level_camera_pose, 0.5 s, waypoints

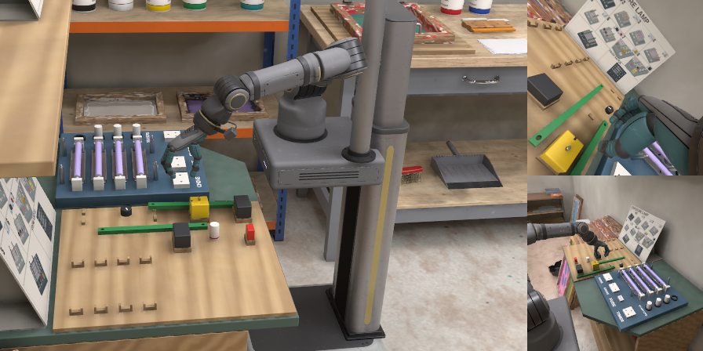R -141 854 1636, -1 100 0, -98 0 -18, 31, tips 13 17 105, 18 61 105, 4 61 105. Base. Camera 969, 2 46 89, 100 -5 0
R465713659499600500402500482031t500500500i500500500m500500500 B500500500

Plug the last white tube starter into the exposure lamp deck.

R483717635500600500409500459031i500499500
